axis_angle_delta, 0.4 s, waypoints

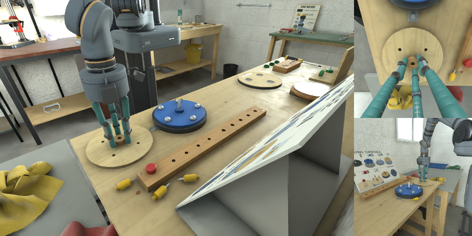R 484 -341 884, 0 0 -100, 72 69 0, 32. Base. Camera 911 -472 1213, -66 52 -54, 63 77 -3

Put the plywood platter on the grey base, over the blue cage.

position: 0.0 2.4 4.9; gripper: 2.4
